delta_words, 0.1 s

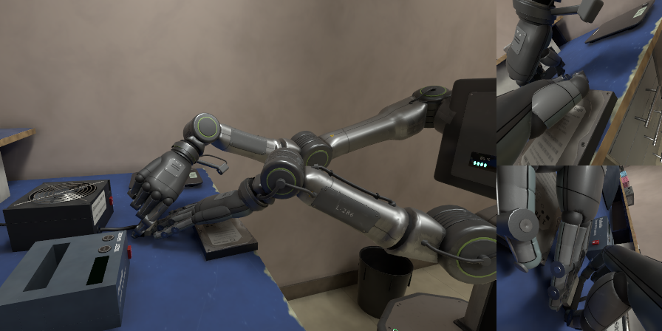R -220 283 530, -59 81 -2, 3 0 -100, 33, tips 18 22 148, 18 91 149, 7 54 74, -12 51 66, -26 50 60. L -70 332 522, -15 99 9, 95 17 -28, 52, tips 68 -109 82, 40 -174 111, 9 -183 121, -25 -172 116, -58 -146 99. Camera 1049, 1 27 96, 100 -2 0

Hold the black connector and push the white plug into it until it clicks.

R right 1 down 3 away 1 tipaway 0 close 15t503518497i501482497m500499501r500500500l501499501 L right 4 up 3 away 1 tipright 2 open 2t497500500i500500500m498496495r498497496l500500499
